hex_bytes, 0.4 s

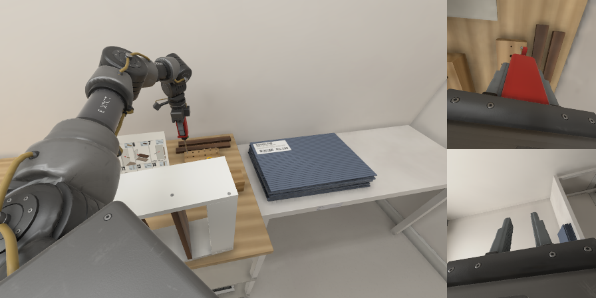R 603 376 -301, 73 0 69, 0 100 0, 32. L -187 511 702, 2 100 1, -2 -1 100, 42. Base. Head 38 42. Camera 696, 0 67 74, 100 0 0

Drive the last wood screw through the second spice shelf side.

800800800800800800B5A7FF7FE6E2800800800B53800800800800800
